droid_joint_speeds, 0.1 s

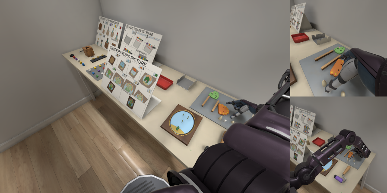R joints 151 70 105 78 -96 -64 -92, 224 -608 66, 41 43 -80, 72 -69 0, 60, tips 13 -10 103, 12 87 105, 5 37 62, -8 33 55, -18 33 50. Torso joints 612. Base. Camera 120 -40 552, 60 -30 -74, -45 -89 0

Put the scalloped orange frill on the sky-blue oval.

[0.09, 0.02, -0.09, 0.16, 0.57, 0.19, 0.03, 0.26, 0.000, 0.000, 0.000, 0.000, 0.000, 0.000, 0.000, 0.000, 0.000, 0.000, 0.000, 0.000, 0.000, 0.000, 0.000, 0.000, 0.000, 0.000, 0.00]
